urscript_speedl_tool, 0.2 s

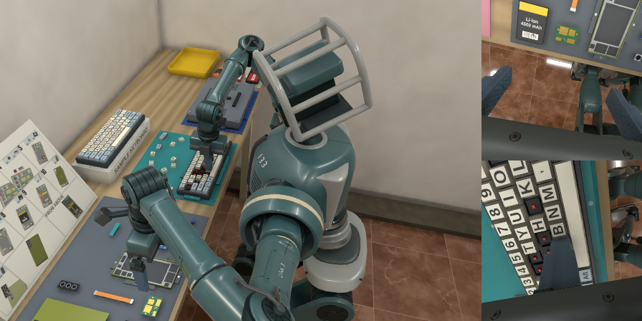R -70 845 991, -1 100 0, 97 1 -23, 0. L -147 683 495, 0 100 0, 22 0 98, 110. Base. Camera 887, 3 64 77, 100 -4 0

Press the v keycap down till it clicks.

speedl(in_tool([0.005, -0.001, -0.065, 0.00, 0.01, 0.00]), a=5) # right
rq_move(255) # right
speedl(in_tool([0.000, 0.000, 0.000, 0.00, 0.00, 0.00]), a=5) # left
rq_move(0) # left
set_base([0.000, 0.000, 0.00])
